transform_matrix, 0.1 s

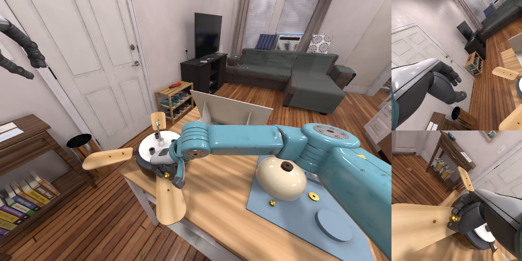R 425 102 143, 0 0 -100, 43 90 0, 22, tips 15 28 125, 22 65 125, 4 66 125. L 507 388 466, 34 1 -94, -94 -5 -34, 26, tips 15 -26 124, 21 -68 125, 5 -68 125. Base. Head 0 39. Camera 173 0 544, 78 0 -63, 0 -100 0
right matrix: -0.903 0.431 0.002 0.425 0.431 0.903 0.002 0.102 -0.001 0.002 -1.000 0.143; gripper: 0.022; thumb: 0.015 0.028 0.125; index: 0.022 0.065 0.125; middle: 0.004 0.066 0.125
left matrix: 0.051 -0.938 0.343 0.507 -0.999 -0.050 0.012 0.388 0.006 -0.343 -0.939 0.466; gripper: 0.026; thumb: 0.015 -0.026 0.124; index: 0.021 -0.068 0.125; middle: 0.005 -0.068 0.125
base: 0.000 0.000 0.000
head: 0.000 0.681

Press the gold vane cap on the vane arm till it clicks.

right matrix: -0.903 0.431 0.002 0.425 0.431 0.903 0.002 0.102 -0.001 0.003 -1.000 0.149; gripper: 0.023
left matrix: 0.050 -0.938 0.343 0.507 -0.999 -0.049 0.012 0.389 0.006 -0.343 -0.939 0.466; middle: 0.005 -0.067 0.125
head: -0.001 0.682
